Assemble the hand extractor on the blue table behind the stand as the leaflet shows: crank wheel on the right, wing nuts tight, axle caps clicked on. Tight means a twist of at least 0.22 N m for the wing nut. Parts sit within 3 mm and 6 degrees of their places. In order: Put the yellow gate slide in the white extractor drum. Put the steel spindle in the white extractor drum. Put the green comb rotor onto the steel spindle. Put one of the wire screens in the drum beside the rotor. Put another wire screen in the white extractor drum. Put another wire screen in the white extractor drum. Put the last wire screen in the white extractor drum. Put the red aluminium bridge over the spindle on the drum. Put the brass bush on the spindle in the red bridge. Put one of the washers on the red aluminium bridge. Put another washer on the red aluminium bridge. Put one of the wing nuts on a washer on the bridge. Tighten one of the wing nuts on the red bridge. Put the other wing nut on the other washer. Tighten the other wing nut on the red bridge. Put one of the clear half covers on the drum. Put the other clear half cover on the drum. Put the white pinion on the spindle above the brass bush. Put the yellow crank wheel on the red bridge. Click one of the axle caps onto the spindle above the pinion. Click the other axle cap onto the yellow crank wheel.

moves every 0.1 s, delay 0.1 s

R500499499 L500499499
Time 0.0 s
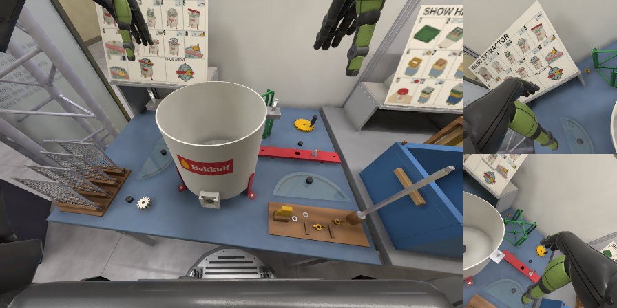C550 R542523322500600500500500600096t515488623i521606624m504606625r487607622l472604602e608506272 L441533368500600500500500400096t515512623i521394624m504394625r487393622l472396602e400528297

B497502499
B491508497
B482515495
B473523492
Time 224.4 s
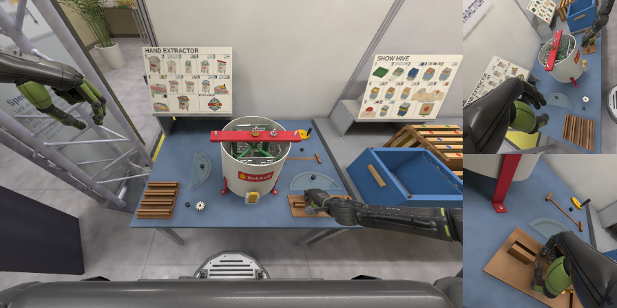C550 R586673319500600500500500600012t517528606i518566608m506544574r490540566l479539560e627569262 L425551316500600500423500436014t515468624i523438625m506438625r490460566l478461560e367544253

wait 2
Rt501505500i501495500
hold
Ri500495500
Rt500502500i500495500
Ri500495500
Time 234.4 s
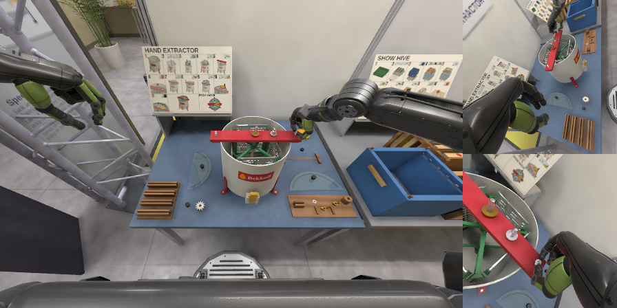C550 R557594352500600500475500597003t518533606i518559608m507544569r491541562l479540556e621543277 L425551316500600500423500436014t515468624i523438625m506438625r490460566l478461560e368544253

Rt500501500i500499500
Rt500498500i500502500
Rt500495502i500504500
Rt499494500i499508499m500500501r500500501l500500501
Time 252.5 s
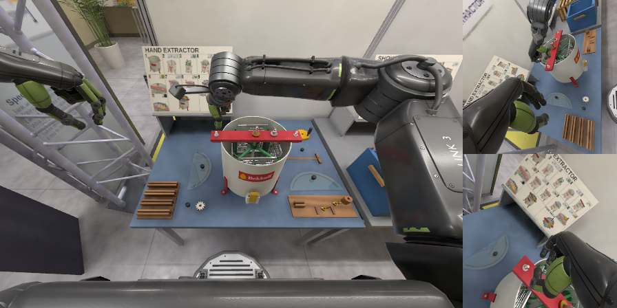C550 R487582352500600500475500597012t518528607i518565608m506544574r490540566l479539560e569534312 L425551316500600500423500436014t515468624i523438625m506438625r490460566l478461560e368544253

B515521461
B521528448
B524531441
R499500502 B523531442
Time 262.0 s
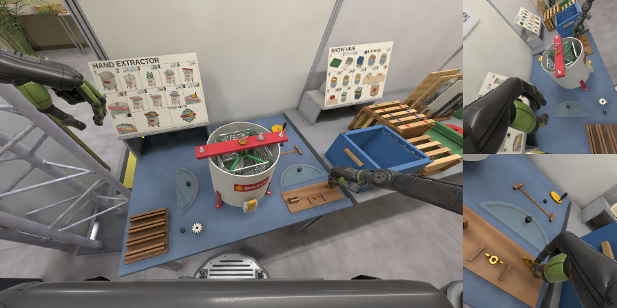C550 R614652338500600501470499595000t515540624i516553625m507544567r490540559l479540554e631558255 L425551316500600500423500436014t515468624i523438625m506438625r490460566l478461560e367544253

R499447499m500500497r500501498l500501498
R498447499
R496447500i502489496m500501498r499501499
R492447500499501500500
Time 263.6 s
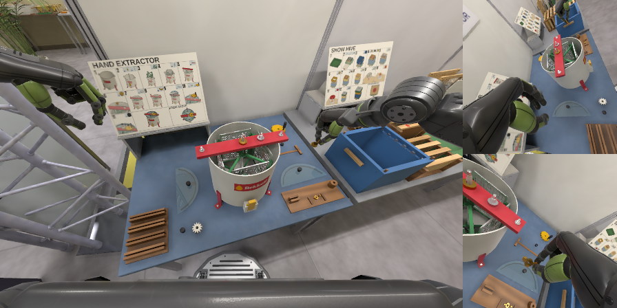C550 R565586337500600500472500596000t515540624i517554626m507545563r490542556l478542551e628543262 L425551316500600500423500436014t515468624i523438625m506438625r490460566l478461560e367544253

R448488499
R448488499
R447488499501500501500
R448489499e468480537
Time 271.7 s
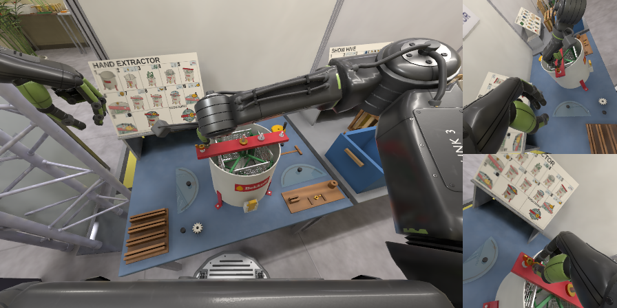C550 R480588334495600508475491596000t516540624i517554626m507545563r490543556l478542551e566528310 L425551316500600500423500436014t515468624i523438625m506438625r490460566l478461560e368544253

R501499499
hold
R501500499
R501502499
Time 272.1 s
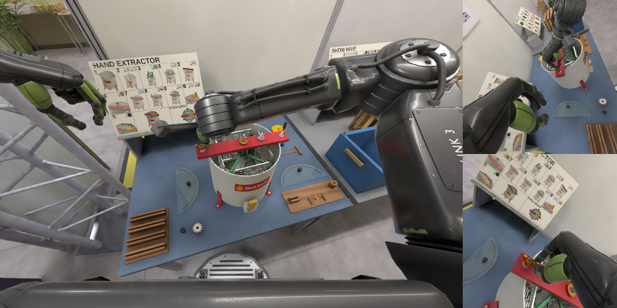C550 R480588334495600508475491596000t516540624i517554626m507545563r490543556l478542551e566528310 L426551316500600500423500436014t515468624i523438625m506438625r490460566l478461560e368544253

R501502499
R501502499
R501502499
R501501499
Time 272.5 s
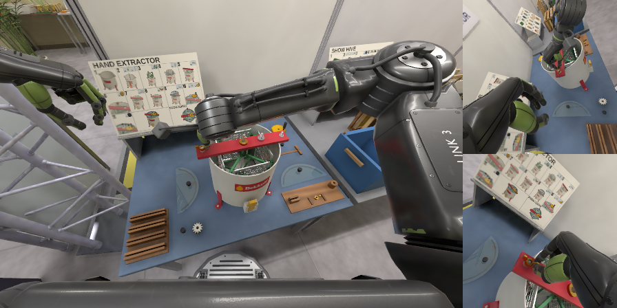C550 R480590334495600508475491596000t516540624i517554626m507545563r490543556l478542551e566529311 L426551316500600500423500436014t515468624i523438625m506438625r490460566l478461560e368544253

R501499499
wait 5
Rt502509497
Rt501504499i501495498
Rt500499500i500501500
Rt500498500i500503500
Rt500496500i499504500
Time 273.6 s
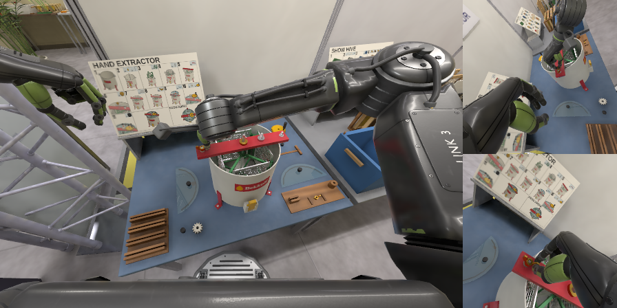C550 R480590334495600508475491596000t516538624i517555626m507545563r490543556l478542551e566529311 L425551316500600500423500436014t515468624i523438625m506438625r490460566l478461560e368544253

Rt500487500i499514499m500500502r500499502l500499501
Rt500476500i499524500m500499506r500498506l501498505
Rt499481500i499520500m500499504r500499504l500499504
Rm499499507r501497504l501498504
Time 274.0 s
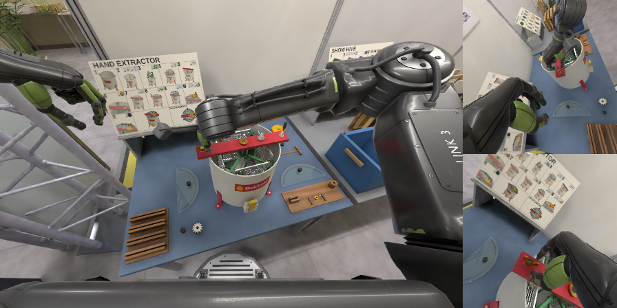C550 R480590334495600508475491596023t516521624i515574626m507544567r490541560l478540554e566529311 L425551316500600500423500436014t515468624i523438625m506438625r490460566l478461560e368544253

Rr500498504l501498503
Rm500500505l501499503
Rt500499500r500500502
Rr500501502
R501499498l500501501
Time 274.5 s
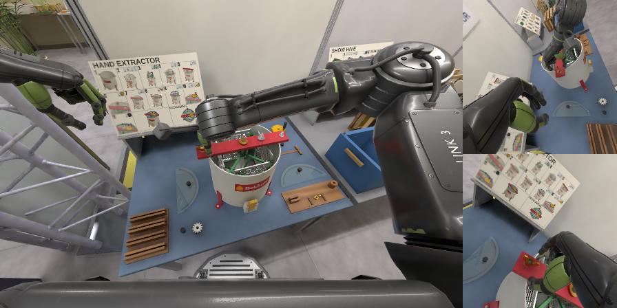C550 R480590334495600508475491596033t515514624i515580625m506544574r490540565l479539559e566529311 L426551316500600500423500436014t515468624i523438625m506438625r490460566l478461560e368544253

R501499497499500499500
R501499496l500500501
R501498496
R501499496499500499500
R501499496
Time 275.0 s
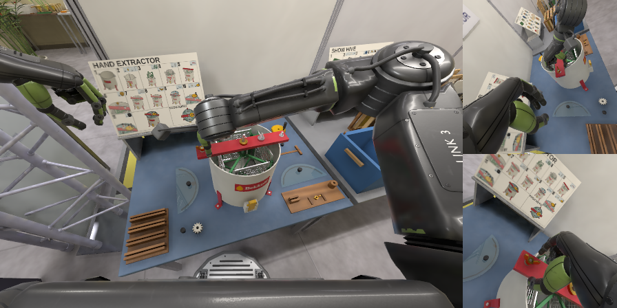C550 R480590333496600507475492596033t515514624i515580625m506544574r490540566l478539560e565529311 L426551316500600500423500436014t515468624i523438625m506438625r490460566l478461560e368544253

R501499497499500500500
R501499497499500500500
R501499497499500499500
R501499496499500499500
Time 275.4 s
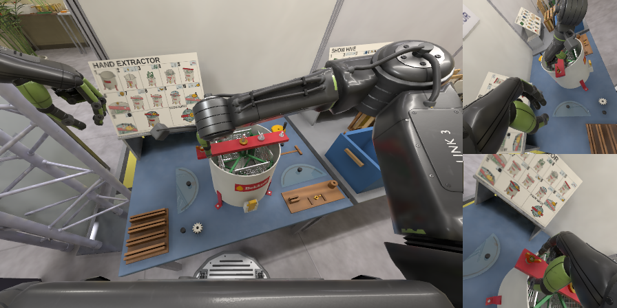C550 R480590332497600505475494597033t515514624i515580625m506544574r490540566l478539560e565529311 L426551316500600500423500436014t515468624i523438625m506438625r490460566l478461560e368544253

R502499496499500499500
R502499496499500499500
R501499496499500499500
R501499497499500499500
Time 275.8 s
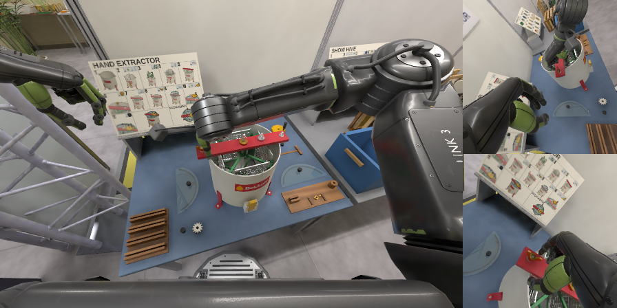C550 R481590330499600503475497597033t515514624i515580625m506544574r490540566l478539560e564528311 L426551316500600500423500436014t515468624i523438625m506438625r490460566l478461560e368544253

R501499497499500500500
R501499496498500500500
R502499496
R502499497499500499500
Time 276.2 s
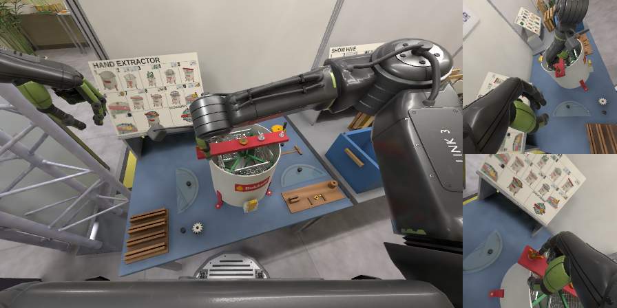C550 R481590329499600501475499597033t515514624i515580625m506544574r490540566l478539560e564528311 L426551316500600500423500436014t515468624i523438625m506438625r490460566l478461560e368544253

hold
hold
R502499497
R504499495
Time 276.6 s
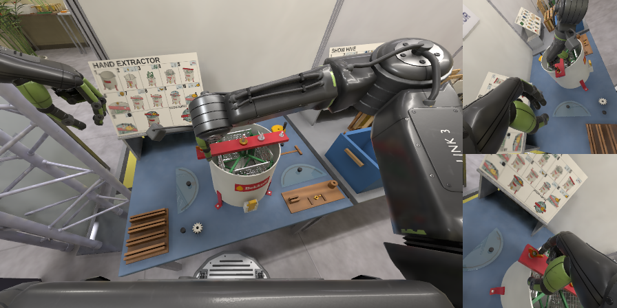C550 R481590329500600500475500597033t515514624i515580625m506544574r490540566l478539560e564528311 L426551316500600500423500436014t515468624i523438625m506438625r490460566l478461560e368544253

R506498493
R505499491
R503499490i500497500
R500499489i500495500
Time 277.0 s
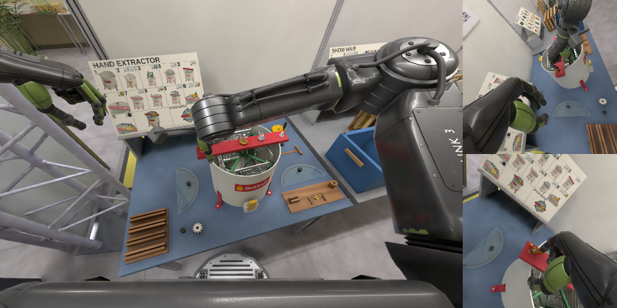C550 R482590326500600500475500597034t515514624i515583625m506544574r490540566l478539560e565528310 L426551316500600500423500436014t515468624i523438625m506438625r490460566l478461560e368544253

R496499489
R494499490i501493500
R492499492
R489499494i502493500
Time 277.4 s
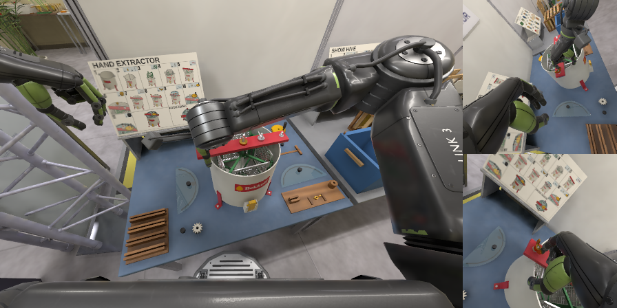C550 R481590323501600500475500597034t515514624i513582625m506544574r490540566l478539560e562527310 L425551316500600500423500436014t515468624i523438625m506438625r490460566l478461560e368544253

R487500496
R487500500i502496500
R490500502i503498500
R492500505
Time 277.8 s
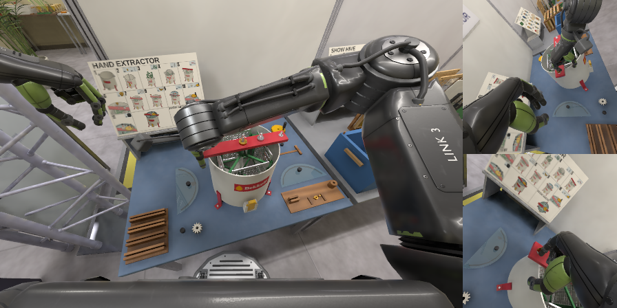C550 R476590323501600500476500597030t515514624i514575625m507544574r490540566l478539560e557528311 L425551316500600500423500436014t515468624i523438625m506438625r490460566l478461560e368544253

R495500508i502503500e497499500
R499500509i501505500
R503500509i500507500
R506500509i499508500
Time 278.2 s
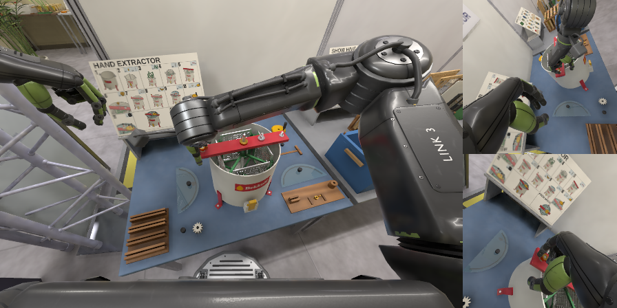C550 R475590325500600500475500597029t515514624i517573625m507544574r490540566l478539560e557528311 L425551316500600500423500436014t515468624i523438625m506438625r490460566l478461560e368544253

R508499508i499508501
R510499506i498507501
R511499503
R512499500i498503500
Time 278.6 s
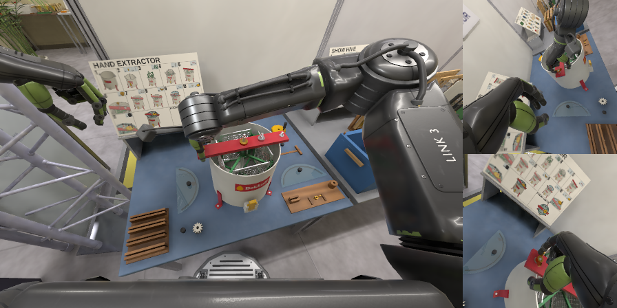C550 R477590329500600500474500597033t515514624i517580626m507544574r490540566l478539560e560528311 L426551316500600500423500436014t515468624i523438625m506438625r490460566l478461560e368544253

R512499497
R511499495
R509499493i498498499
R506499491i498496499
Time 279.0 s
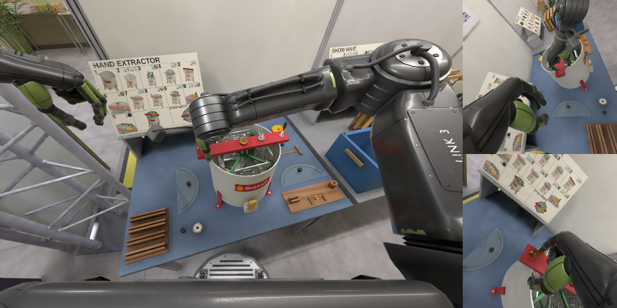C550 R482590328500600500474500597035t515514624i515585626m507544574r490540566l478539560e565528310 L426551316500600500423500436014t515468624i523438625m506438625r490460566l478461560e368544253

R503499489i499494500
R500499489i500494500
R497499490i501493500
R494499490i501493500
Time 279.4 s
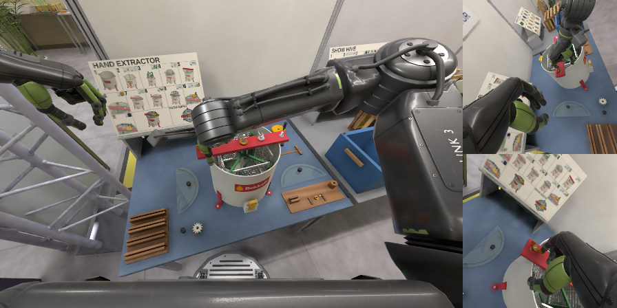C550 R482590324500600500475500597035t515514624i513583625m507544574r490540566l478539560e565528310 L426551316500600500423500436014t515468624i523438625m506438625r490460566l478461560e368544253

R492499492i502493500
R490499494
R488499496i502494500e488498500
R487499498i502497500e489498500
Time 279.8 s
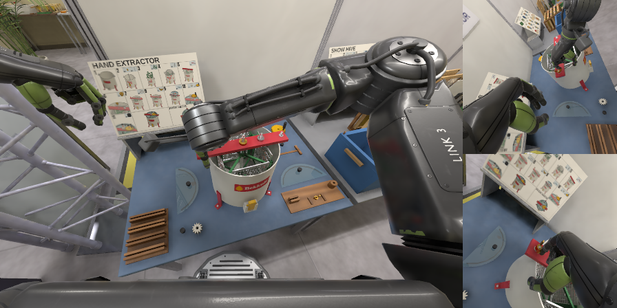C550 R479590322500600500475500597032t515514624i514578625m507544574r490540566l478539560e559527311 L425551316500600500423500436014t515468624i523438625m506438625r490460566l478461560e367544252

R489499502i502498500
R491500505i503500500
R495500507i502503501
R499500509i501505501
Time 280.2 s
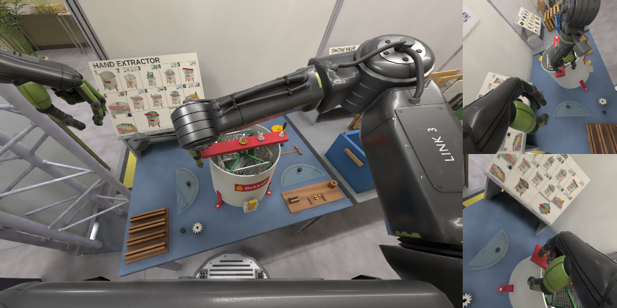C550 R475590324500600500475500597029t515514624i516573625m507544574r490540566l478539560e557528311 L425551316500600500423500436014t515468624i523438625m506438625r490460566l478461560e368544253

R502500510i500507501
R505500509
R508499507i499508500
R510499506i499507500
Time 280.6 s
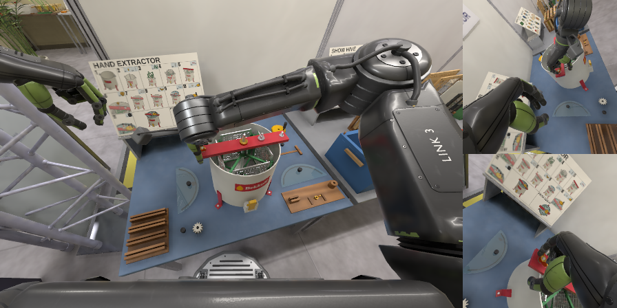C550 R475591327500600500474500597031t515514624i517576626m507544574r490540566l478539560e558529311 L426551316500600500423500436014t515468624i523438625m506438625r490460566l478461560e368544253

R511499503
R512499501i498504500
R511499499
R509499498
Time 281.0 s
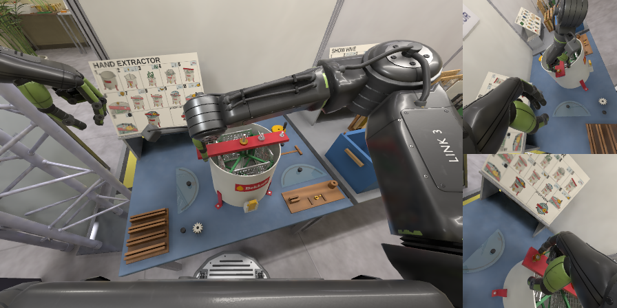C550 R480591329500600500474500597035t515514624i516583626m507544574r490540566l478539560e563529311 L426551316500600500423500436014t515468624i523438625m506438625r490460566l478461560e368544253

Ri498498499
Ri499496499
hold
Ri500495500
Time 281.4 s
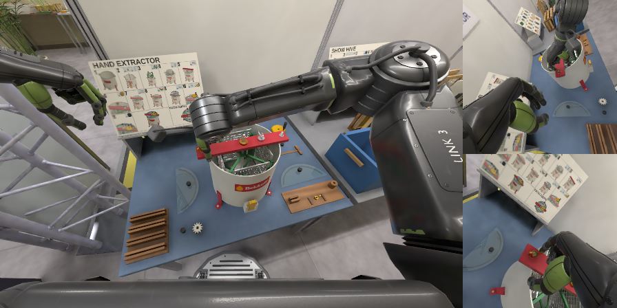C550 R481591329500600500474500597035t515514624i514584625m507544574r490540566l478539560e564529311 L426551316500600500423500436014t515468624i523438625m506438625r490460566l478461560e368544253

Ri500495500
Ri500494500
Ri501494500
Ri501493500
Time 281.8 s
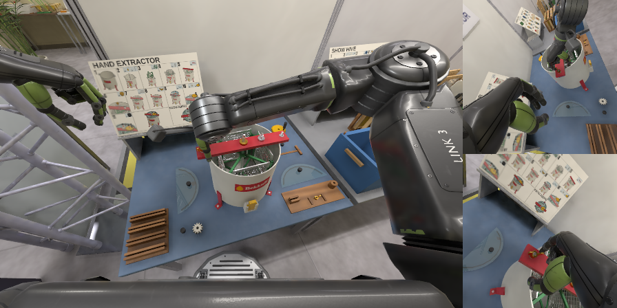C550 R481591329500600500475500597034t515514624i514582625m507544574r490540566l478539560e564529311 L426551316500600500423500436014t515468624i523438625m506438625r490460566l478461560e368544253

hold
Ri501494500
hold
hold
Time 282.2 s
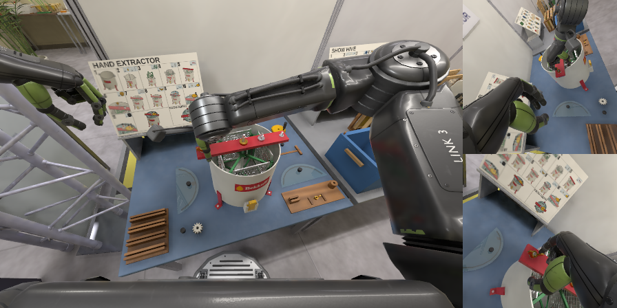C550 R481591329500600500475500597033t515514624i515580625m507544574r490540566l478539560e564529311 L426551316500600500423500436014t515468624i523438625m506438625r490460566l478461560e368544253

R503499496
R505499494i500495500
R506499492
R505499491
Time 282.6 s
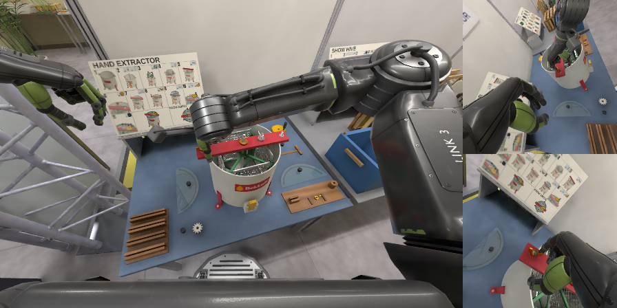C550 R482591328500600500474500597033t515514624i515579625m507544574r490540566l478539560e564529311 L426551316500600500423500436014t515468624i523438625m506438625r490460566l478461560e368544253

R503499490
R500499490e496496499
R496499490
R494499490i501496500
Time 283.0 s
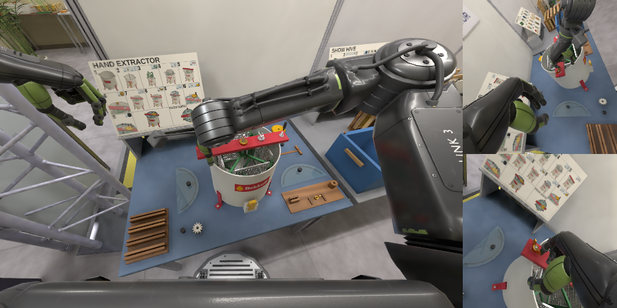C550 R482590324500600500475500597032t515514624i515579626m507544574r490540566l478539560e563527310 L425551316500600500423500436014t515468624i523438625m506438625r490460566l478461560e368544253

R492499492
R490499494
R489499497
R489499500i501498500
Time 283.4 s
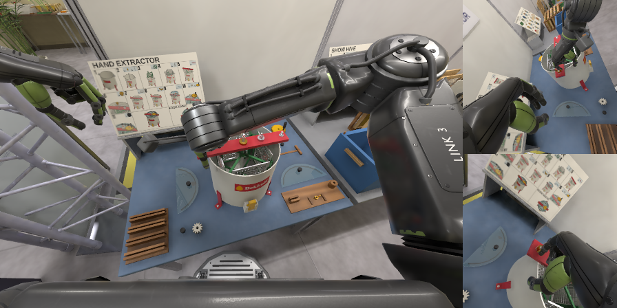C550 R479590322500600500475500597032t515514624i514578626m507544574r490540566l478539560e560527311 L425551316500600500423500436014t515468624i523438625m506438625r490460566l478461560e368544253

R491499503i502499500
R493500506i502502500
R496500508i501504500
R499500509i500506500
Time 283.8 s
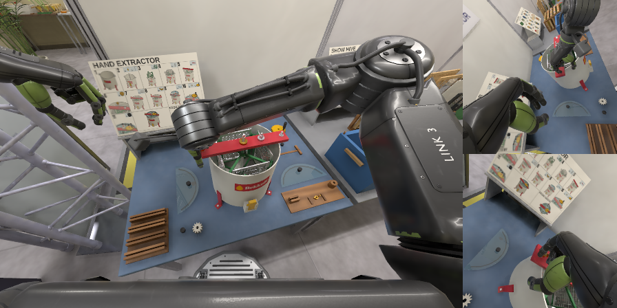C550 R475590323500600500475500597029t515514624i516573625m507544574r490540566l478539560e557528311 L425551316500600500423500436014t515468624i523438625m506438625r490460566l478461560e368544253

R503500510i500507500
R506500509i499508500
R508500507i499508500
R510499506
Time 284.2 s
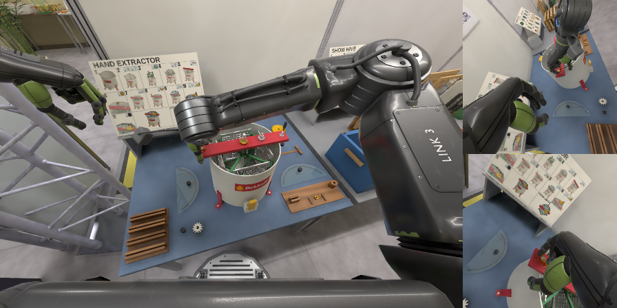C550 R475591327500600500474500597031t515514624i516577625m507544574r490540566l478539560e558529312 L426551316500600500423500436014t515468624i523438625m506438625r490460566l478461560e368544253

R512499504i499505500
R512499501
R512499497i498501500e507495498
R511498495e506495498
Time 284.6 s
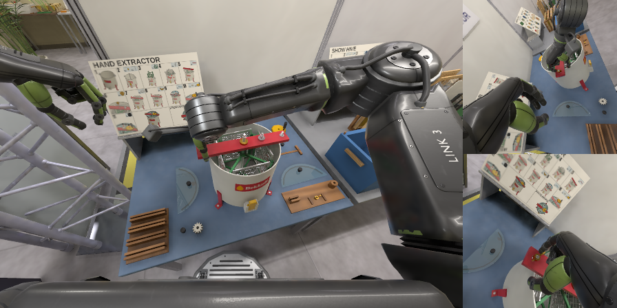C550 R480591329500600500474500597035t515514624i516584625m507544574r490540566l478539560e563528311 L426551316500600500423500436014t515468624i523438625m506438625r490460566l478461560e368544253

R508498493i498497500
R506499491
R503499490i500495500
R501499489i500494501
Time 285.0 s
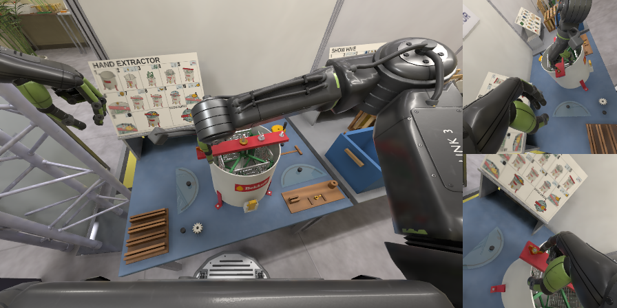C550 R482591326500600500475500597035t515514624i514584625m507544574r490540566l478539560e565528310 L426551316500600500423500436014t515468624i523438625m506438625r490460566l478461560e368544253

R498499489i501493501
R495499490i501492500
R492500492
R490500494i502492500
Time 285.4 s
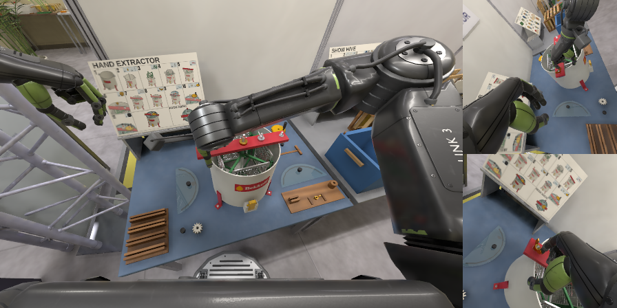C550 R481591323500600500475500597034t515514624i514582626m507544574r490540566l478539560e563528310 L425551316500600500423500436014t515468624i523438625m506438625r490460566l478461560e368544253

R488499496
R486499498i503495500
R489500501
R491500504i502500500
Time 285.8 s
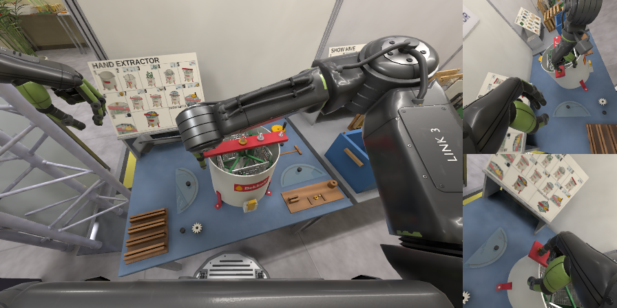C550 R477591322501600500476500597030t515514624i514574625m507544574r490540566l478539560e557528311 L425551316500600500423500436014t515468624i523438625m506438625r490460566l478461560e368544253

R495500507
R499500509i501505500
R502500510i500507500
R504499509i500508500
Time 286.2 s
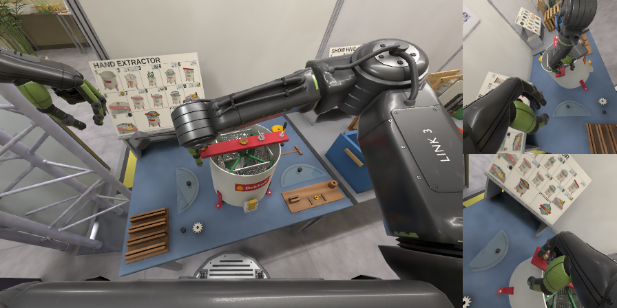C550 R475591325500600500475500597029t515514624i516572625m507544574r490540566l478539560e557529312 L425551316500600500423500436014t515468624i523438625m506438625r490460566l478461560e368544253

R507499508i499509500
R510499506i499508500
R511499504i499506500e509497499
R512499502
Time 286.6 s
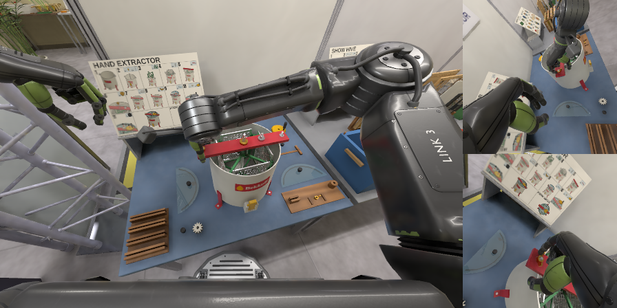C550 R477591328500600500474500597032t515514624i516579625m507544574r490540566l478539560e560530312 L426551316500600500423500436014t515468624i523438625m506438625r490460566l478461560e368544253

R512499498i498502500
R512499496
R509499495i498498500
R506499494
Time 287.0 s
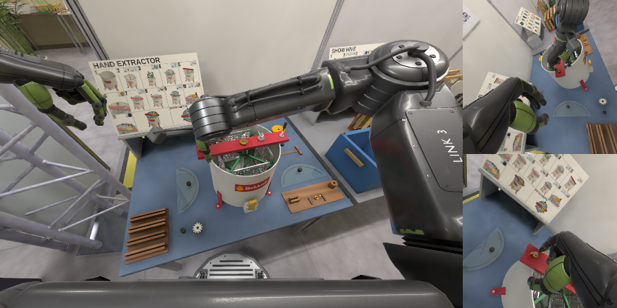C550 R482591328500600500474500597035t515514624i515585625m507544574r490540566l478539560e565529311 L426551316500600500423500436014t515468624i523438625m506438625r490460566l478461560e368544253

Ri500496500
Ri500494500
hold
Ri500493500
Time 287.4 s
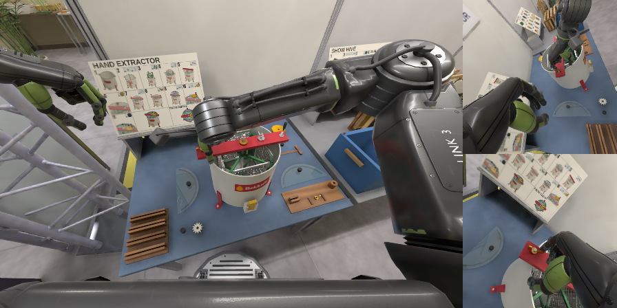C550 R482591327500600500475500597035t515514624i514584625m507544574r490540566l478539560e565529311 L426551316500600500423500436014t515468624i523438625m506438625r490460566l478461560e368544253

Ri501493500
Ri501492500
hold
Ri501493500
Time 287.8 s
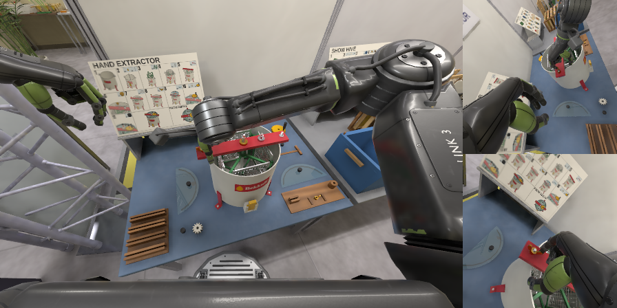C550 R482591327500600500475500597034t515514624i514581625m507544574r490540566l478539560e565529310 L426551316500600500423500436014t515468624i523438625m506438625r490460566l478461560e368544252

Ri501493500
hold
R500498498t500510500i501498500
R499497500t500511500i501500500
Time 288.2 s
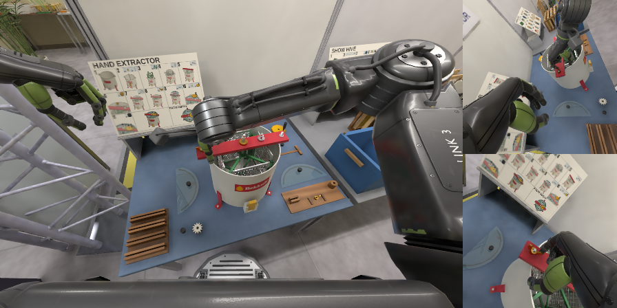C550 R482591327500600500475500597032t515514624i515579626m507544574r490540566l478539560e565529310 L426551316500600500423500436014t515468624i523438625m506438625r490460566l478461560e368544252

R499493500t500511500
R500485500t500501500i500496500
R500484501500491500500t501512497i501481497m500500498r500500498l501500498
R499491502500472500500t503528490i504466490m500500497r500500497l501500497
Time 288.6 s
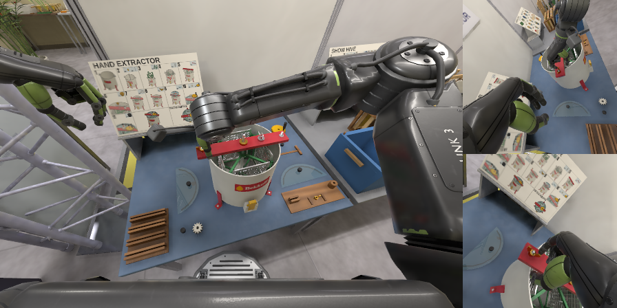C550 R482588328500600500474500597021t515525624i515579626m507544574r490540566l478539560e565527310 L425551316500600500423500436014t515468624i523438625m506438625r490460566l478461560e368544253

R499498503500458500500t505541481i506458481m500500497r500500497e529513498
R499500503500456500500t499493503i498506503m500500502r500500502l500500502
R499500503500458500500t499486505i497512505m500500502r500500502l500500502e517512499
R498500503500459500500t500488504i498509504m500500499r500501500l500501500
